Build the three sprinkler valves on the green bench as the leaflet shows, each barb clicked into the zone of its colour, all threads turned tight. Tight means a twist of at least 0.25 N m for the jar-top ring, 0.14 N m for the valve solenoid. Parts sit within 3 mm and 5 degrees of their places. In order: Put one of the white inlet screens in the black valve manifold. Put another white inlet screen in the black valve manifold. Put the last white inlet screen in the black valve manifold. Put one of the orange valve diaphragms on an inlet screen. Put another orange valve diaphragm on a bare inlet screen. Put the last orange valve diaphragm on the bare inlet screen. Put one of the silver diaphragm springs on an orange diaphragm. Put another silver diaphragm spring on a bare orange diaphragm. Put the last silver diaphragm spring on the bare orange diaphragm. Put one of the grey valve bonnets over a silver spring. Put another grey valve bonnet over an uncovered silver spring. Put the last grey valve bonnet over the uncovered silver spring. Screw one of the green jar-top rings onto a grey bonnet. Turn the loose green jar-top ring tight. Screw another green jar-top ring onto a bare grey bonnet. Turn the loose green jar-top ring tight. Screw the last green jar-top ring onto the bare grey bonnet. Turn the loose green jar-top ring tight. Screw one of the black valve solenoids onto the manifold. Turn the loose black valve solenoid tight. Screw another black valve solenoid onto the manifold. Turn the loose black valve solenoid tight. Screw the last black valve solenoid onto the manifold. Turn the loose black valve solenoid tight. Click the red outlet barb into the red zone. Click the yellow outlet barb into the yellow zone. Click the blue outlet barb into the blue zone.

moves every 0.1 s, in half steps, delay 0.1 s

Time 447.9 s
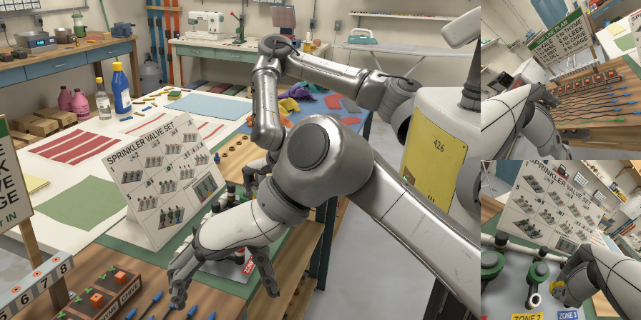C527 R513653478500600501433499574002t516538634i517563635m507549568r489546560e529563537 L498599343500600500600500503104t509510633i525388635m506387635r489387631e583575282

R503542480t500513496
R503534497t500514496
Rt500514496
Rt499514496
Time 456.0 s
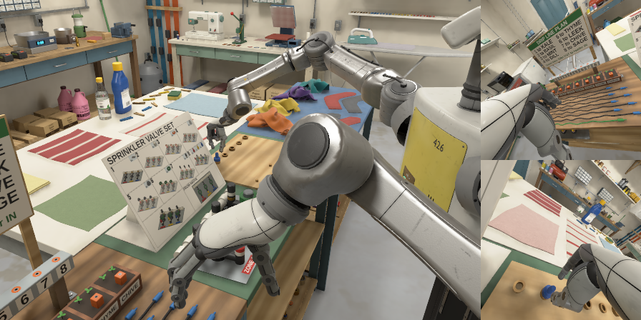C527 R480664591500600500426500567015t515529635i516573636m507547580r489544571e573567576 L498599344500600500600500503104t509510633i525388635m507387635r489387631e583575282

hold
R502498496
hold
R502496496
hold
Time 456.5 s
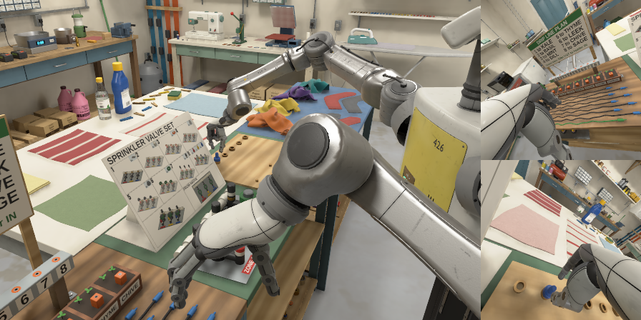C527 R480665591500600499426500568015t515529635i516573636m507547580r489544571e573567576 L498599344500600500600500503104t509510633i525388635m507387635r489387631e583575282

hold
R503512500501500499500
R503528500
R501534499
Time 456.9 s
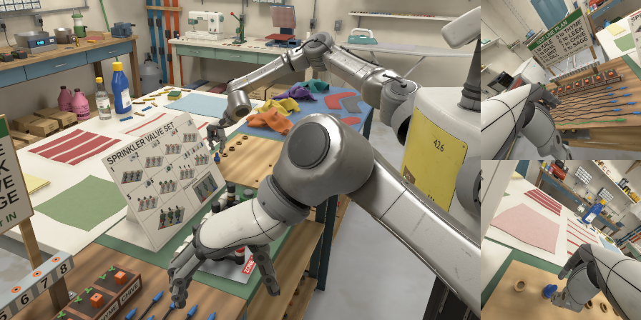C527 R480667591500600500426500567015t515529635i516573636m507547580r489544571e572567576 L498599344500600500600500503104t509510633i525388635m507387635r489387631e583575282

R501532499
R501518499
hold
R504496499
